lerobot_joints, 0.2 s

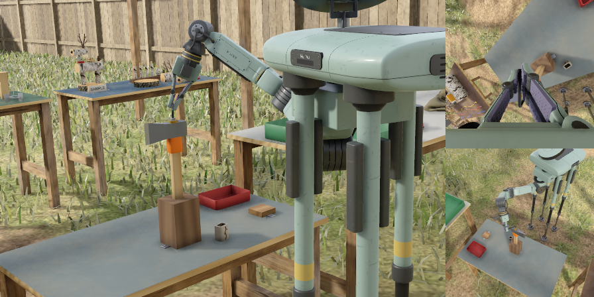R joints 19 98 -55 65 -89 102 69, 843 193 443, 16 38 -91, -30 -86 -41, 5. Torso joints 617. Base. Camera -1097 818 784, 90 -37 -24, -39 -92 -4
{"j1.pos": 19.2, "j2.pos": 98.2, "j3.pos": -55.3, "j4.pos": 64.6, "j5.pos": -88.8, "j6.pos": 101.8, "j7.pos": 68.9, "grip.pos": 4, "t1.pos": 617.1, "forward.pos": 0.0, "left.pos": 0.0, "turn_left.pos": 0.0}

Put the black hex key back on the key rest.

{"j1.pos": 19.2, "j2.pos": 98.6, "j3.pos": -55.0, "j4.pos": 64.3, "j5.pos": -88.5, "j6.pos": 102.0, "j7.pos": 68.8, "grip.pos": 0, "t1.pos": 617.2, "forward.pos": 0.0, "left.pos": 0.2, "turn_left.pos": 0.0}
